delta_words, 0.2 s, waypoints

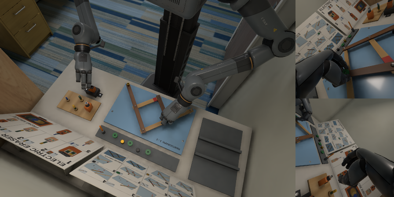R -260 706 452, -18 88 -44, 25 -39 -88, 30, tips 17 23 123, 26 70 124, 6 70 124, -13 40 67. L 116 818 334, 1 100 0, 75 0 66, 14, tips 18 -30 123, 25 -61 124, 6 -62 124, -13 -40 58. Base. Camera 1696, 2 88 47, 100 -3 0

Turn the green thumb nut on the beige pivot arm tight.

R right 0 tipaway 0 open 1t500500500i500500500m500500500r500500499 L left 1 cw 17 close 14t500476491i499513495m500512495r500499499 B500500500
